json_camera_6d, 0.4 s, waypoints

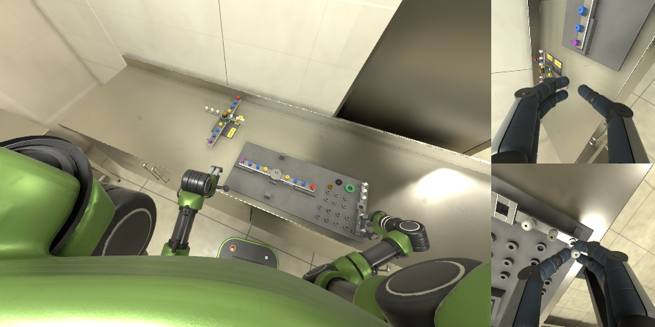R 535 298 811, 2 54 84, 18 83 -54, 4, tips 0 -10 145, 12 10 146, -12 11 147. L -124 47 803, 19 -35 92, -16 91 38, 13, tips 0 16 145, 12 -14 146, -12 -14 146. Base. Camera 941, 0 -48 -88
{"right": {"position": [0.535, 0.298, 0.811], "rotation": [0.984, -0.159, 0.081, 0.177, 0.825, -0.537], "gripper": 0.004, "thumb": [0.000, -0.010, 0.145], "index": [0.012, 0.010, 0.146], "middle": [-0.012, 0.011, 0.147]}, "left": {"position": [-0.124, 0.047, 0.803], "rotation": [0.970, 0.215, -0.117, -0.157, 0.913, 0.377], "gripper": 0.013, "thumb": [0.000, 0.016, 0.145], "index": [0.012, -0.014, 0.146], "middle": [-0.012, -0.014, 0.146]}, "base": [0.000, 0.000, 0.000]}

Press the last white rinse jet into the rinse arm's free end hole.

{"right": {"position": [0.535, 0.303, 0.824], "rotation": [0.984, -0.152, 0.093, 0.178, 0.808, -0.562], "gripper": 0.000, "thumb": [0.000, -0.003, 0.142], "index": [0.012, 0.005, 0.144], "middle": [-0.012, 0.004, 0.145]}, "left": {"position": [-0.124, 0.047, 0.803], "rotation": [0.970, 0.215, -0.117, -0.157, 0.913, 0.377], "gripper": 0.013, "thumb": [0.000, 0.016, 0.145], "index": [0.012, -0.015, 0.147], "middle": [-0.012, -0.015, 0.147]}, "base": [0.000, 0.000, 0.000]}
